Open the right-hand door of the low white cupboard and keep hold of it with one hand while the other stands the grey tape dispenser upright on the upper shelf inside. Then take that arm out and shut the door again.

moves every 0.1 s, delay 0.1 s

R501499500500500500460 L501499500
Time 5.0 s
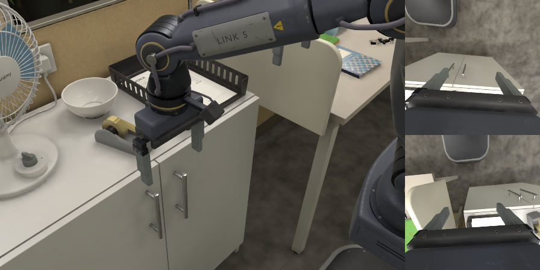C539 R553615463500600500431500428110e630539466 L487626379500600500431500428110e556537355

R502501502500498502460
R502503504499496506460
R502506506499493510460
R501509507498490513460
R499513506498488515468
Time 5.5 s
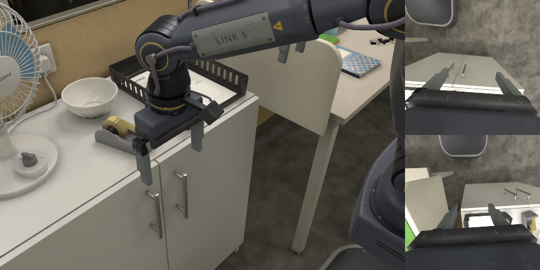C539 R553617465491600498437493423065e633538467 L487626379500600500431500428110e556537355

R497514505498488516500
R495516503498487516500
R493517501498487515500
R491519498499487515500
R489521496499487515500
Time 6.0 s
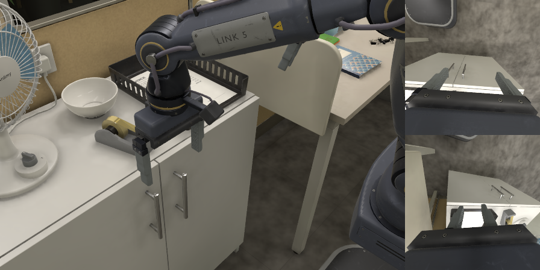C539 R550626467465593490461475411040e641538474 L487626379500600500431500428110e556537355

R487523493499487516500
R484525491499488516500
R481528488500488516500
R477531485501488517500
R475533482502490517500
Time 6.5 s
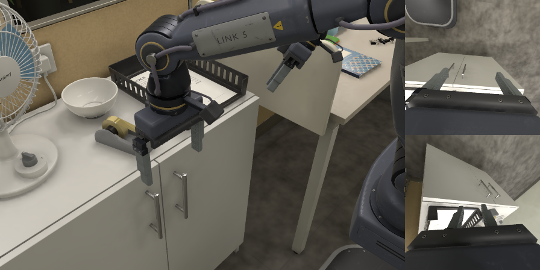C539 R541640462444580479490468406040e637545484 L487626379500600500431500428110e556537355

R472536478503491517500
R470536475504494517500
R468537474505496517500
R468537473506499516500
R469535473506502515500
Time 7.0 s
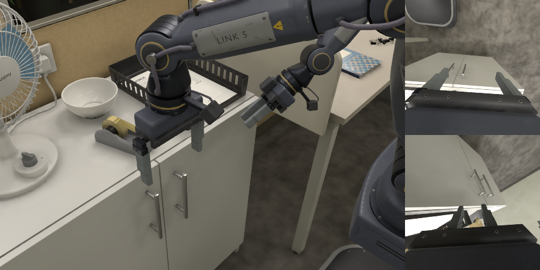C539 R525659450426562475511474404040e617561488 L487626379500600500431500428110e556537355

R469535471506505515500
R469535470507508514500
R471532472508511513500
R472530472508513513500
R475527473508515511500 L502499500
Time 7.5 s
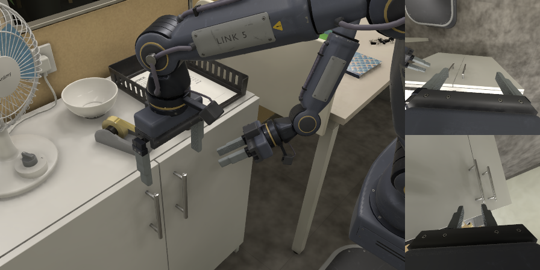C539 R509677436410544492503488401040e590578466 L487626379500600500431500428110e556537355

R479523476507517509500e479542445
R483520478506518508500
R487517480506518507500
R490512483505515506500
R494509488503511504500
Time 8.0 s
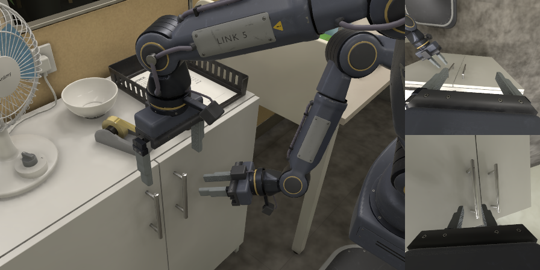C539 R499689424407529524474499403040e580600438 L487626379500600500431500428110e556537355

R497504494501507502500
hold
hold
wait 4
R502498500
hold
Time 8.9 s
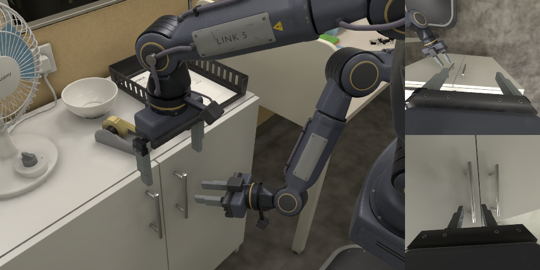C539 R498690422409526532466500406040e579607431 L487626379500600500431500428110e556537355

hold
hold
R491502503
R481505506
R474506509
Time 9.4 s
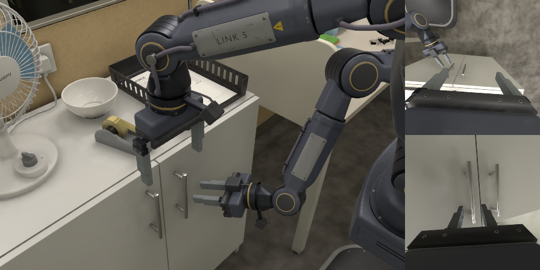C539 R496691423409526532466500406040e579608431 L487626379500600500431500428110e556537355

R475506509500500501488
R480504508
R486503506
R494501503
R499500501
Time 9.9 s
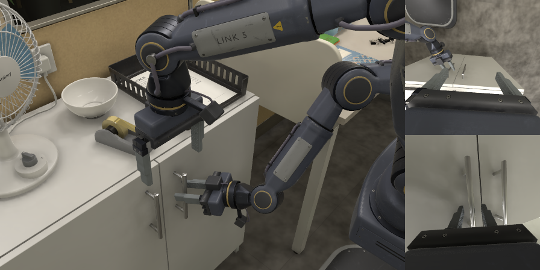C539 R485694426409526533466500406032e579616432 L487626379500600500431500428110e556537355

hold
R501498500500500500472
hold
hold
hold
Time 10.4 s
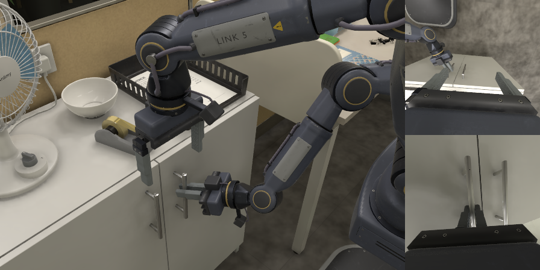C539 R485694426409526532466500406012e579617432 L487626379500600500431500428110e556537355

R502499499 L501499501500500501464
R505499496500498500500 L501501503501500501500
R511499492500495500500 L500503505502500502500
R519499485500492500500 L499506507502499503500
R528499479500489500500 L498508509503499504500
R536499476500485500500 L497510513504499504500
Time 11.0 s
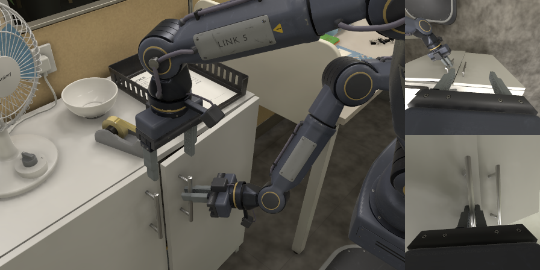C539 R490694423407526525474500403012e579614432 L486628381497600502431500427074e556537355

R542499474500482500500 L496511515504499505500
R545499476500482500500 L495512516505499506500
R547499478500481500500 L495513517505498507500
R549499480500481500500 L494513518505498507500
R550499482500481500500 L494513519505499507500
